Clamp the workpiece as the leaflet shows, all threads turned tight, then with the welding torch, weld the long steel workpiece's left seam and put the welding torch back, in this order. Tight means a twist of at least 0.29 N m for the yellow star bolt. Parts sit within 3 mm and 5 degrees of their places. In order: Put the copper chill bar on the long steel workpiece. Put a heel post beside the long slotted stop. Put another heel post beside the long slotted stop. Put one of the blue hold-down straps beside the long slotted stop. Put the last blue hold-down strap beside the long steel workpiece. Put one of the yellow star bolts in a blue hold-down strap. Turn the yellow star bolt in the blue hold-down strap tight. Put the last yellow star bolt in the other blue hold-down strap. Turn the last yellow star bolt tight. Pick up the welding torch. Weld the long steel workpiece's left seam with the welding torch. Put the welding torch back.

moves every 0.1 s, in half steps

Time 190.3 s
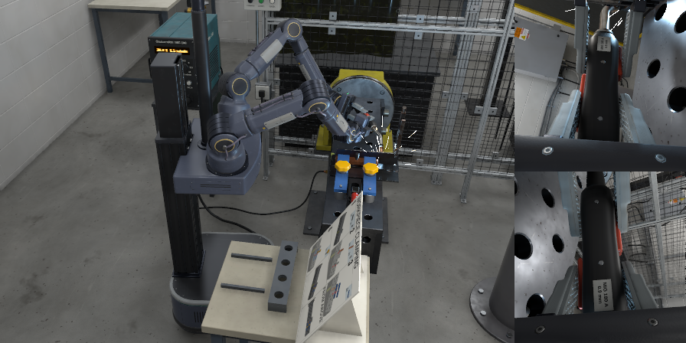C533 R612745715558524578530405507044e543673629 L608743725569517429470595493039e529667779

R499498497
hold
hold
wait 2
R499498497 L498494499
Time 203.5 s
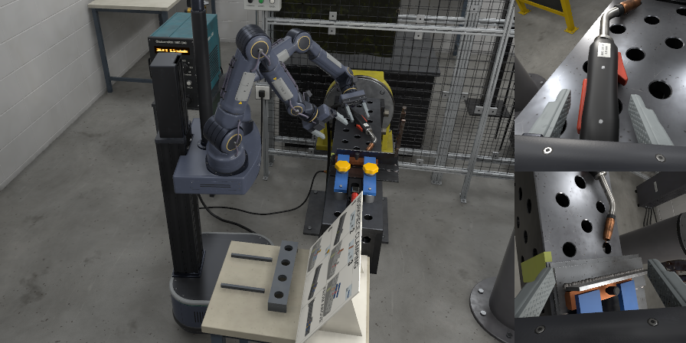C533 R570731677570564532571433479100e494629632 L609757748524554419403512479062e538674772

L491418521e480458494
L489408531
L487410537
L484418542
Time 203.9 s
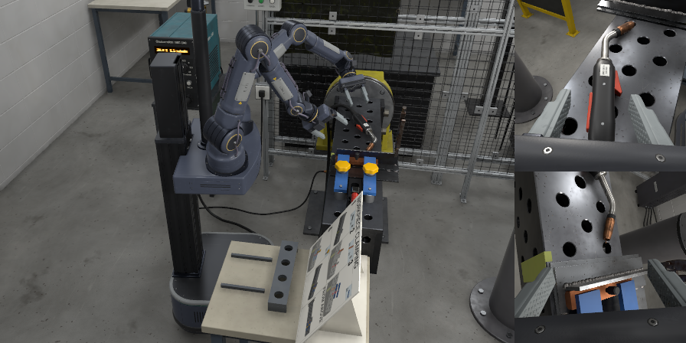C533 R570731677570564532571433479100e494629632 L607738755524554420403512479062e533665772

L486424539
L489440528
L492458519
L494478508
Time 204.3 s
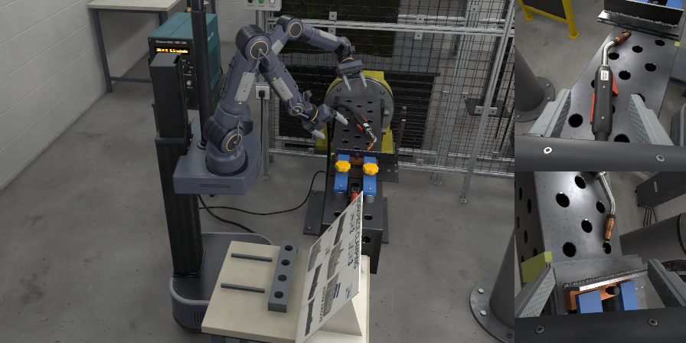C533 R570731677570564532571433479100e494629632 L605727761524554420403512479062e529661773

hold
hold
hold
hold
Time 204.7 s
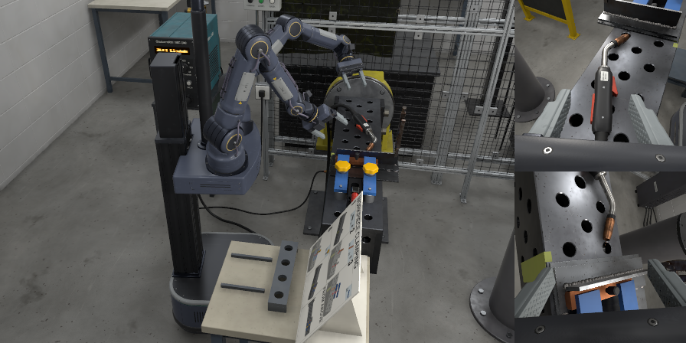C533 R570731677570564532571433479100e494629632 L605725762524554419403512479062e528661773

hold
hold
hold
hold
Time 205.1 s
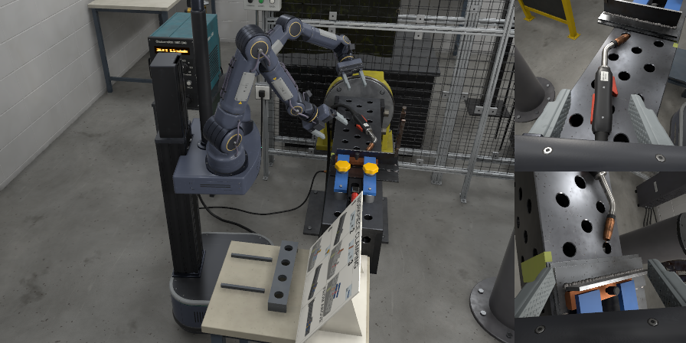C533 R570731677570564532571433479100e494629632 L605725762524554419403512479062e528661773

done
